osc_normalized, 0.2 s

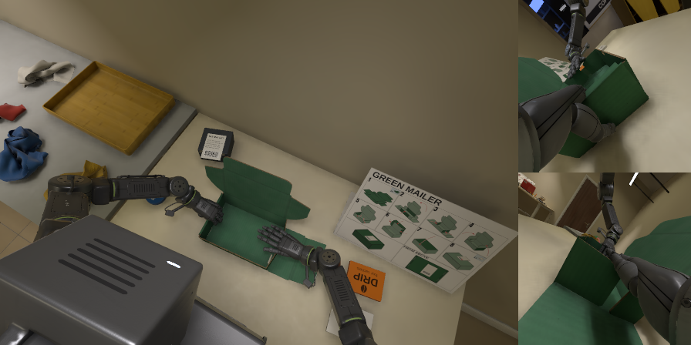R 369 -54 25, -7 53 -85, 8 85 52, 25, tips 47 87 62, 23 121 81, 4 129 86, -15 122 82, -33 103 71. L 354 185 19, 2 -17 -99, -4 99 -17, 7, tips 13 -28 104, 17 -47 105, 3 -47 104, -11 -47 102, -23 -47 92. Base. Camera 141 -112 1036, 41 22 -89, 48 -88 1

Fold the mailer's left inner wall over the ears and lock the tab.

[0.000, 0.000, 0.000, 0.000, 0.000, 0.000, 0.39, 0.000, 0.000, 0.000, 0.000, 0.000, 0.000, 0.000, 0.000, 0.000, 0.000, 0.000, 0.000, 0.000, 0.000, 0.000, 0.000, 0.000, 0.000, 0.000, 0.000, 0.000, 1.00, 0.000, 0.007, 0.004, 0.000, 0.000, 0.000, 0.000, 0.000, 0.006, 0.007, -0.001, 0.000, 0.000, 0.000, 0.000, 0.000, 0.000, 0.000]
